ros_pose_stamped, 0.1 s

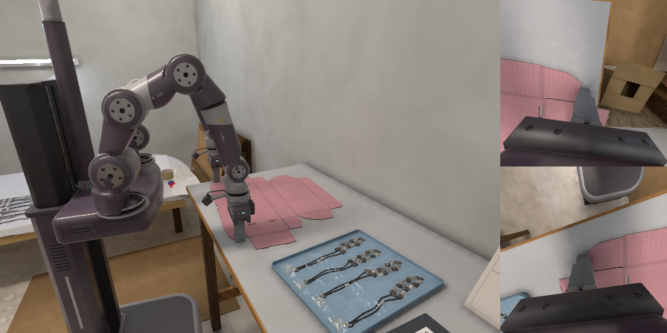R 373 -221 12, 0 -1 -100, 0 100 -1, 0. L 375 255 12, 0 1 -100, -1 100 1, 0. Base. Camera 230 -939 503, 23 91 -34, 97 -26 -3
right_pose: {position: {x: 0.3730, y: -0.2213, z: 0.0121}, orientation: {x: -0.001, y: -1.000, z: 0.006, w: 0.002}}
right_gripper: {position: 0.0000}
left_pose: {position: {x: 0.3751, y: 0.2548, z: 0.0121}, orientation: {x: 0.003, y: -1.000, z: -0.006, w: 0.001}}
left_gripper: {position: 0.0000}
base: {forward: 0.0000, left: 0.0000, turn_left: 0.000}

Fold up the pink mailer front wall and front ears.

right_pose: {position: {x: 0.3730, y: -0.2179, z: 0.0110}, orientation: {x: -0.002, y: -1.000, z: 0.000, w: 0.003}}
left_pose: {position: {x: 0.3742, y: 0.2499, z: 0.0186}, orientation: {x: 0.002, y: -1.000, z: 0.000, w: 0.002}}
left_gripper: {position: 0.0002}
base: {forward: 0.0000, left: 0.0001, turn_left: 0.001}
